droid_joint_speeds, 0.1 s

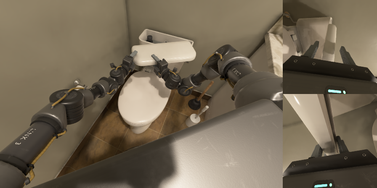R joints 67 37 -141 82 75 -37 -14, 665 -302 268, 99 17 -1, -1 0 -100, 43. L joints 61 -12 -111 35 26 -6 -15, 719 -192 273, 71 -70 -12, -4 -20 98, 70. Torso joints 549. Camera 118 -25 816, 50 -18 -85, -34 -94 0

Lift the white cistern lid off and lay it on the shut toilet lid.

[0.00, 0.00, 0.00, 0.00, 0.00, 0.00, 0.00, 0.70, 0.00, -0.01, 0.01, -0.03, -0.03, 0.02, 0.01, 0.73, 0.000]
